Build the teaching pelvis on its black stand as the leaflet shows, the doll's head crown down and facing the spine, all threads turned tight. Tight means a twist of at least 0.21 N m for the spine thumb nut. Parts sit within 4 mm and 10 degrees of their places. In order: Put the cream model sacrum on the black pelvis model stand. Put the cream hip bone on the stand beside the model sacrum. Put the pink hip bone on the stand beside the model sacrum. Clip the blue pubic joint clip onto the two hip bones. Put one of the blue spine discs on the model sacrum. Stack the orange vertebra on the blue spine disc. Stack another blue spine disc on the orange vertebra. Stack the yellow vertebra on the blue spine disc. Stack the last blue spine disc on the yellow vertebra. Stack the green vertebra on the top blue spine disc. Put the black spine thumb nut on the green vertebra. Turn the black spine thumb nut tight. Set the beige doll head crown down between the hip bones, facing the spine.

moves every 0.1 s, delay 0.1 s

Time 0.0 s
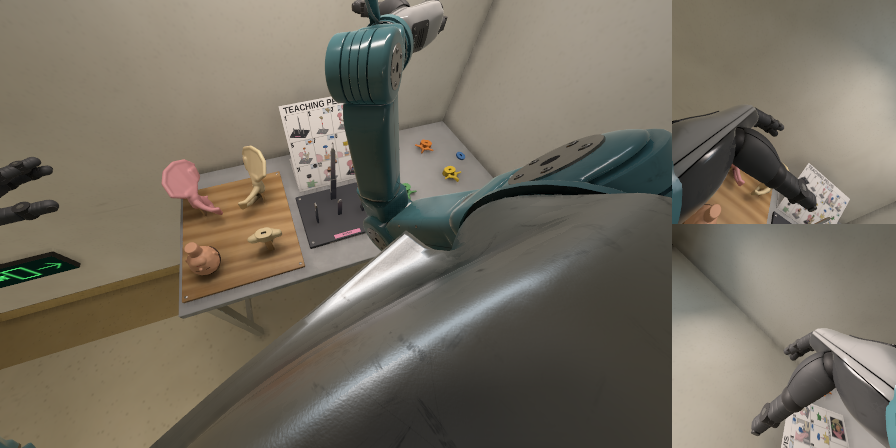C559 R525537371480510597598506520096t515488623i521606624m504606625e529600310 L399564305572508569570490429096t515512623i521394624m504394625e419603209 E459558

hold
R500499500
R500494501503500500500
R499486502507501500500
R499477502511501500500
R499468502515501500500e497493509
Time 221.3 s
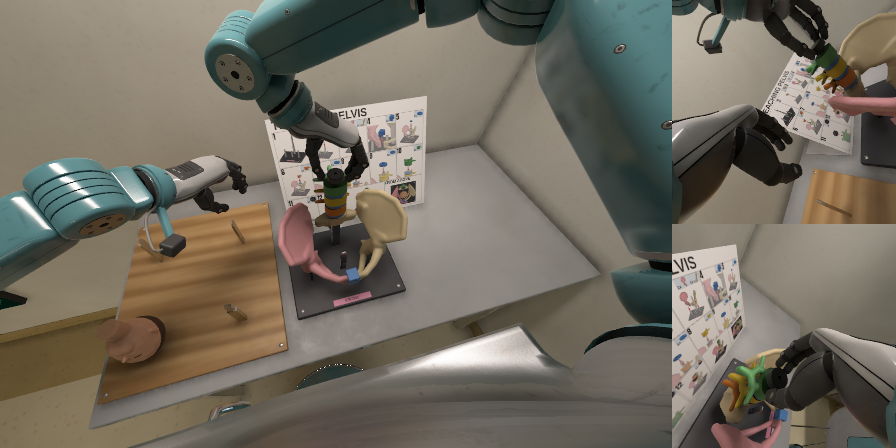C555 R501579333500600500600500503036t515521625i524572625m506572626e538507311 L449590329503595532450529419032t515477625i523430626m507430625e379563249 E485555

R500500500
hold
hold
R500500500500499500500
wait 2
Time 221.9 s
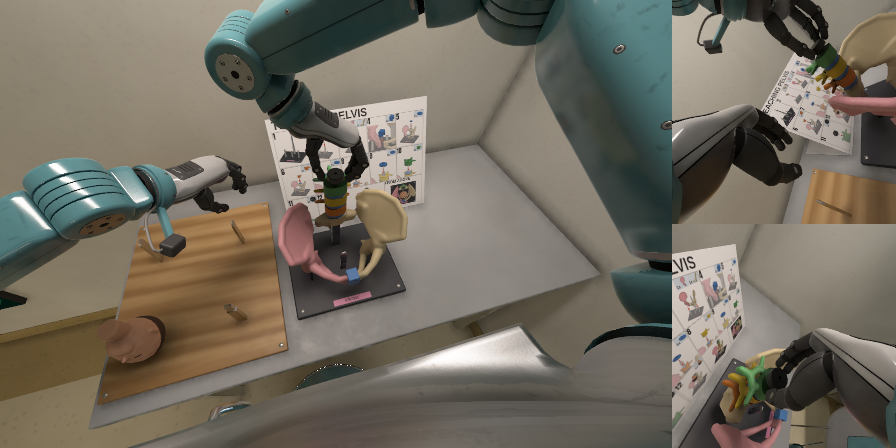C555 R501579333500600500600500503036t515521625i524572625m506572626e538507311 L449590329503595532450529419032t515477625i523430626m507430625e379563249 E485555

hold
R500500500500501500500
hold
hold
R500500500500499500500
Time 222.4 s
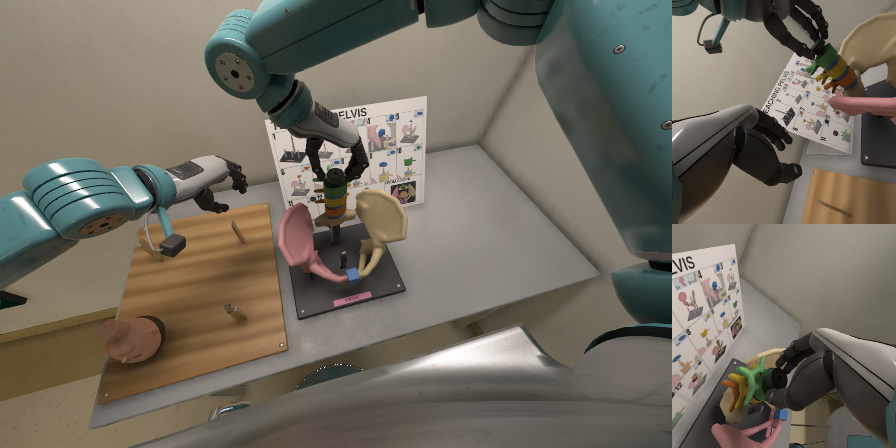C555 R501579333500600500600500503036t515521625i524572625m506572626e538507311 L449590329503595532450529419032t515477625i523430626m507430625e379563249 E485555

hold
hold
R500500500500501500500
hold
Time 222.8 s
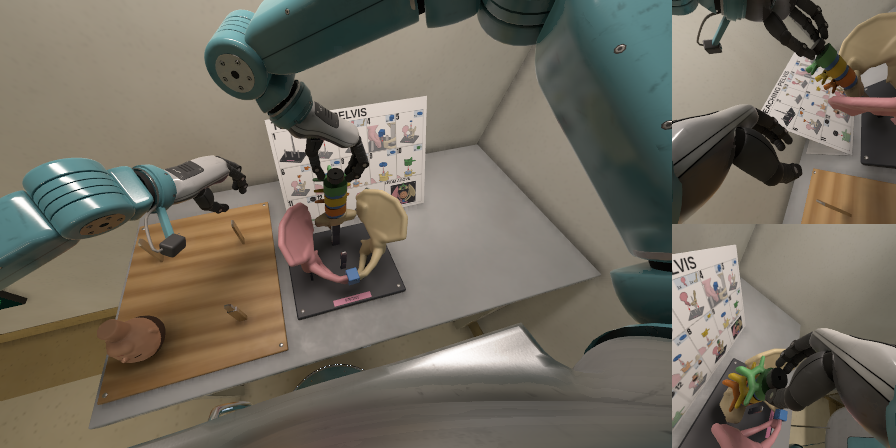C555 R501579333500600500600500503036t515521625i524572625m506572626e539507311 L449590329503595532450529419032t515477625i523430626m507430625e379563249 E485555

hold
R500500500500499500500
hold
hold
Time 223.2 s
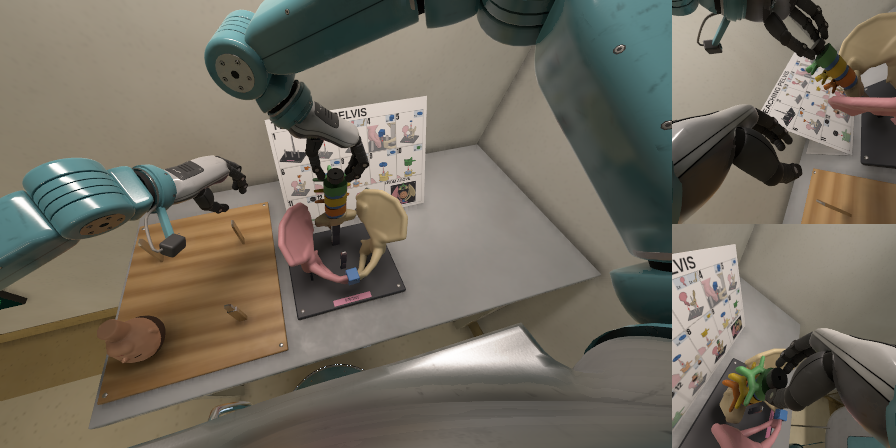C555 R501579333500600500600500503036t515521625i524572625m506572626e538507312 L449590329503595532450529419032t515477625i523430626m507430625e379563249 E485555

R500500500500501500500
hold
hold
R500500500500499500500
